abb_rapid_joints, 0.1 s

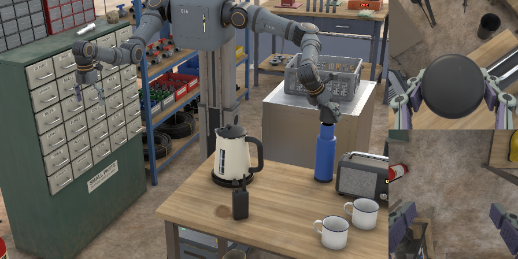R joints 56 0 58 0 -114 0, 641 -216 1197, 0 0 -100, 0 100 0, 106. L joints -7 79 77 55 -105 133, 291 680 1157, -47 32 -82, 55 84 1, 72. Torso joints 941. Camera 2048 1053 1941, -79 -44 -43, -47 88 -4
T_ROB_R: MoveAbsJ [55.8,0.0,58.4,0.0,-114.2,0.0], vmax, fine, tool0;
T_ROB_R: g_MoveTo 106.0;
T_ROB_L: MoveAbsJ [-6.9,78.9,77.2,55.4,-104.5,133.0], vmax, fine, tool0;
T_ROB_L: g_MoveTo 71.8;
Set_torso [940.6];

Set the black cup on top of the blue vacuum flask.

T_ROB_L: MoveAbsJ [-7.9,79.1,77.3,57.0,-105.7,136.4], vmax, fine, tool0;
T_ROB_L: g_MoveTo 62.6;
